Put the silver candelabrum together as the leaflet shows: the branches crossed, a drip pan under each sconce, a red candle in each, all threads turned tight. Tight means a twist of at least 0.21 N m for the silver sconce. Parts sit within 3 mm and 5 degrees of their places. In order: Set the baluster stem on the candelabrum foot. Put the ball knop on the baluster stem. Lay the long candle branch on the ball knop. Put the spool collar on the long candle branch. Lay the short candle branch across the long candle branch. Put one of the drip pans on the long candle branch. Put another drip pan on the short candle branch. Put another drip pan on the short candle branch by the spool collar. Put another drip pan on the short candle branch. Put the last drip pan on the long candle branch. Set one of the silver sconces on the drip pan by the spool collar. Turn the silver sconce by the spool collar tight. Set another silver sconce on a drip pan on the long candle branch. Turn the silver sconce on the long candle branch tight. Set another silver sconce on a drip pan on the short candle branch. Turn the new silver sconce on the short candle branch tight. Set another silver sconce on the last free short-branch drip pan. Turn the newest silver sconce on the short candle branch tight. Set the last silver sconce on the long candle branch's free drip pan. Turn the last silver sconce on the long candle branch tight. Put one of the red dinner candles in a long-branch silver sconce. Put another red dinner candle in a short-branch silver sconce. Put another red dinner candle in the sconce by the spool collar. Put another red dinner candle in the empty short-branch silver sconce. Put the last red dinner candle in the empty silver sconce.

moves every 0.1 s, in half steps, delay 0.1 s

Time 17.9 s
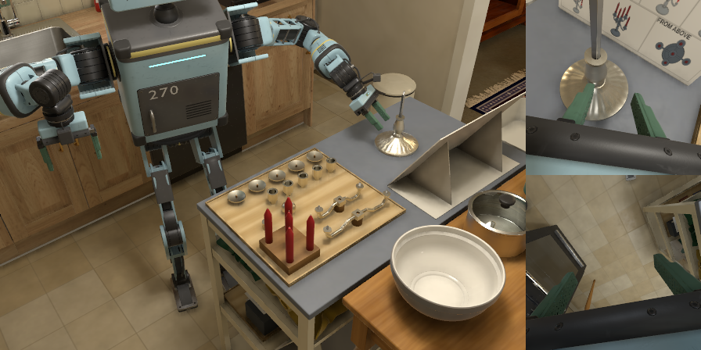C539 R371700512500600500593500538110e302662541 L588745615562569464449501414054e528701708

L429494420504510508500e573448450
L433500414504510508500e592424429
L435502412504510508500e595418404
L433502412504510508500e586426391
L429502414504510508500e571440384
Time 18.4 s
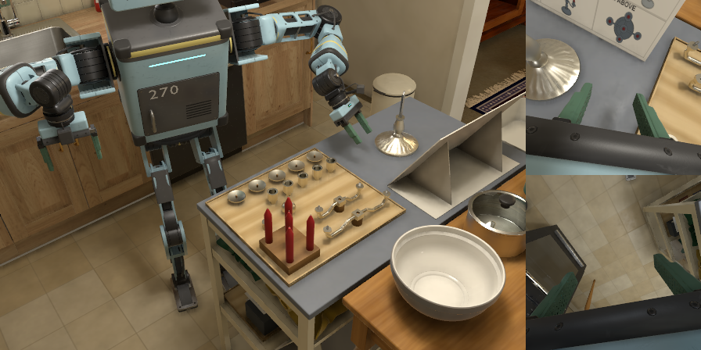C539 R372700512500600500593500538110e302662541 L569744592554574461441501419060e551683687

L425502422506510508500
L420500440504510508500
L414502459504510508500e522490423
L410502463504510508500
L405504457506510508500
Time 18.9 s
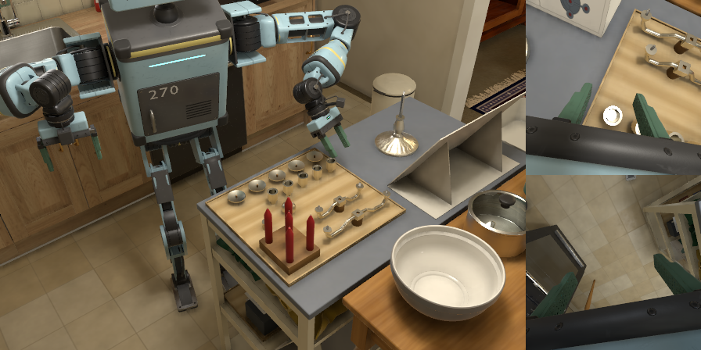C539 R372700512500600500593500538110e302662541 L547745577545580460434500425060e560677661

L409500443504510506500
L412502435506510506500
L416502429506510508500
L420502426506510508500e481490377
L422504424506510506500e473492381
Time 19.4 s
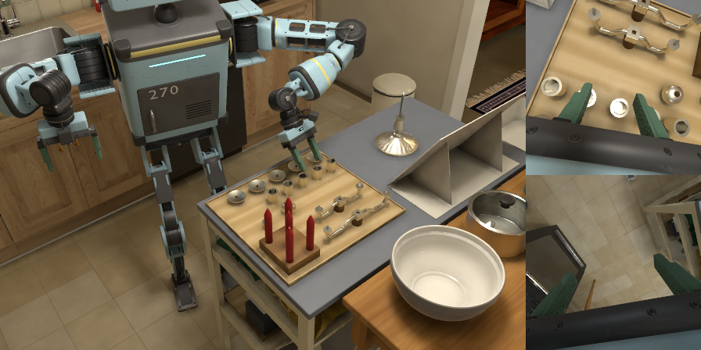C539 R372700512500600500593500538110e302661541 L523746560537584461427500432060e559675628

L423506422506510506500e466496390
L430514424504510506500e460504402
L442520429504510506500
L463528446504508506500
L484528463502506504500
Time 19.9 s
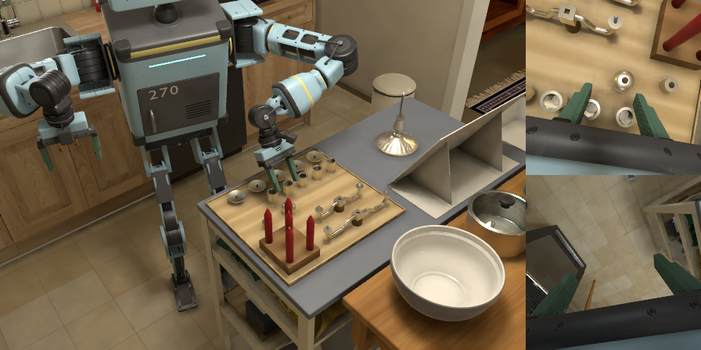C539 R371700512500600500593500538110e302662541 L506750541529588463422500438060e550676604

L495520484
L500506496
hold
hold
hold
L506516494
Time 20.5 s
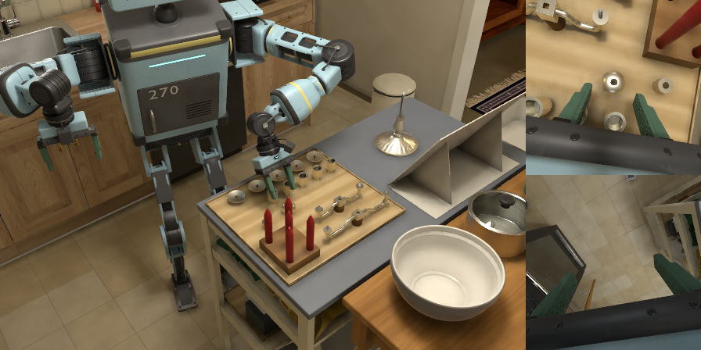C539 R372700512500600500593500538110e302662541 L506752539528588463421500439060e549678602

L509534487
L513544483
L513544481
L511538485
L509528489
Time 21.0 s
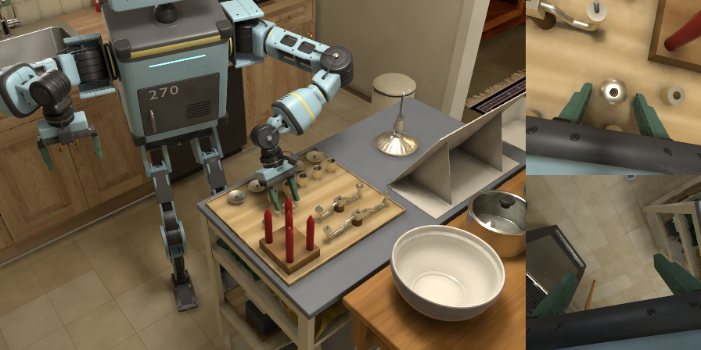C539 R372700512500600500593500538110e302662541 L509763535528588463421500439060e547683601

hold
L502504500
L500500500
L500500500500500500460
L500500500500500500460
L500500500500500500460
hold
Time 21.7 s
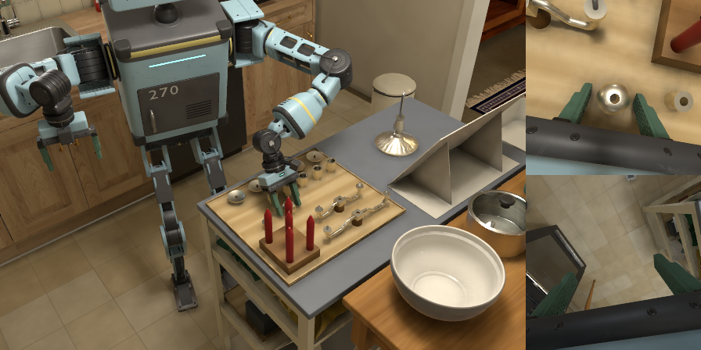C539 R372700512500600500593500538110e302662541 L509764534528588463421500439060e547684601

hold
L500500500500500500460
L500500500500500500490
L500500500500500500490
L500500500500500500490
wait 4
L504476504500498500500
L513450511500494500500
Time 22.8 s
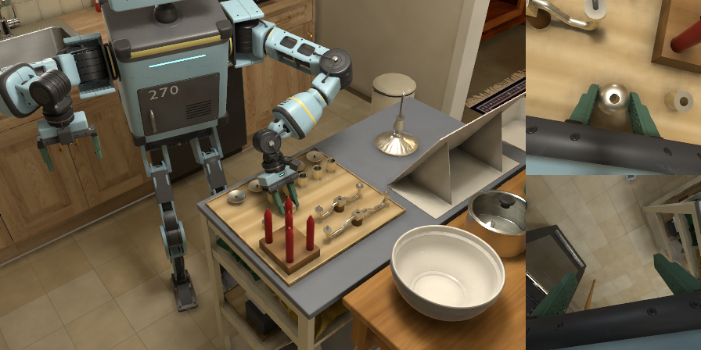C539 R372700512500600500593500538110e302662541 L509764534528588463421500439043e547684601

L530432528500490500500e524456535
L547428545502490500500
L559430557500488500500
L566440562500488500500
L570448566500488500500
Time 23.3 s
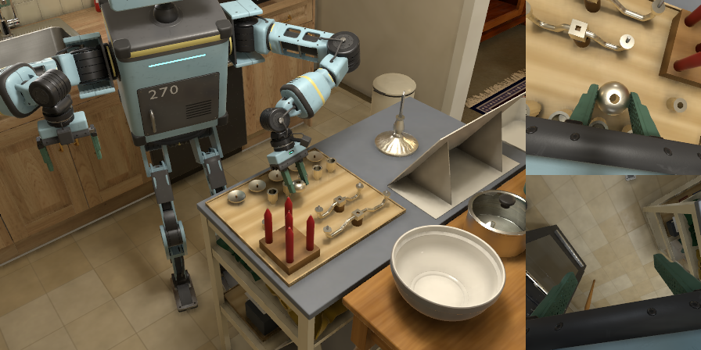C539 R372700512500600500593500538110e302661541 L521746545531588465427499432043e557673618

L574454568502488500500
L574458568502488500500
L572458570500488500500
L572456570500488498500
L572458570500488498500
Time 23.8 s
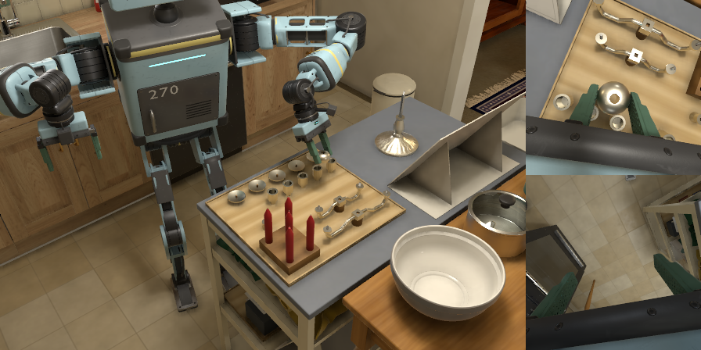C539 R372700512500600500593500538110e302661541 L540734563535588469434499425043e562671648

L574458570500488500500
L574458570500488500500
L574458570502488500500
L572458568502488500500
L572458570500488500500
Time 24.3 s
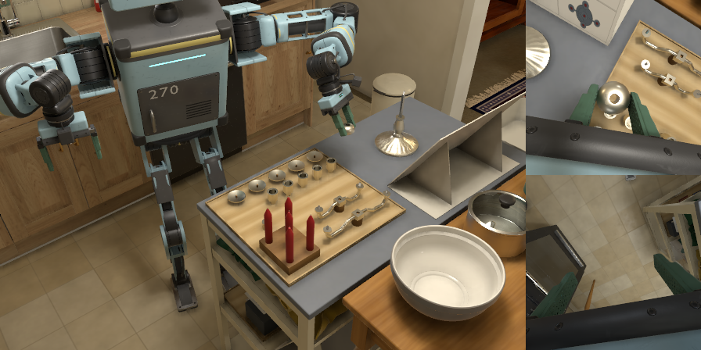C539 R372700512500600500593500538110e302661541 L560723582538588473443500418043e557675674

L572458570500488498500e470526568
L574458570500488498500e471528556
L574458570500488500500e473524548
L574456570500486500500e476520537
L574464570502488500500
